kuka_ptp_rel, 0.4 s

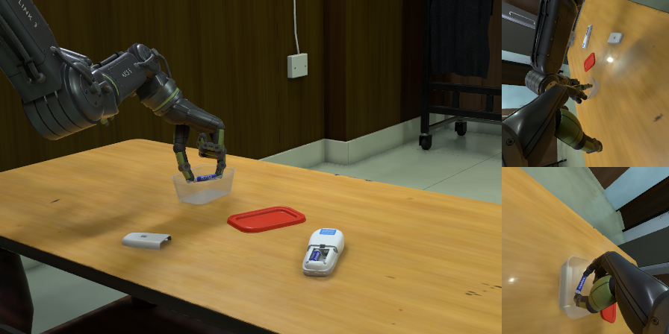R joints 27 8 -34 75 -16 -82 51, 538 -180 48, -10 -20 -97, 91 -42 -1, 25, tips 15 19 124, 15 74 125, 7 45 67, -10 41 59, -21 40 54. L joints 50 33 -83 116 24 -53 -1, 422 1 155, 50 7 -86, -16 99 -1, 88, tips 15 5 124, 24 -98 126, 6 -98 125, -10 -41 66, -22 -39 60. Torso joints 206. Camera -466 -1158 430, 73 63 -26, 65 -76 -3

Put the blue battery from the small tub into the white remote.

R: PTP_REL {A1 0.55, A2 0.35, A3 0.73, A4 4.13, A5 0.62, A6 -3.98, A7 -2.08}
R: GRIP(9.6)
